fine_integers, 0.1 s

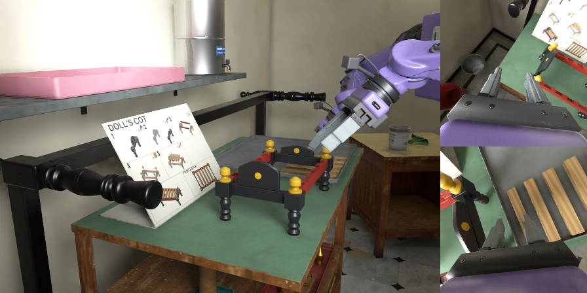R 409 -265 862, 45 -26 -85, -66 -74 -13, 41. L 542 259 1028, 70 -10 -71, -14 -99 0, 50. Base. Camera 793 993 1204, -5 -97 -25, -100 5 -1
40861,-26508,86228,27348,-11054,8288,4141,54192,25889,102752,28476,-1964,11753,5027,0,0,0

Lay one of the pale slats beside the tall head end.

41248,-28217,81809,27507,-7424,9144,4141,54202,25881,102719,28481,-1962,11749,5027,-1,-4,-1
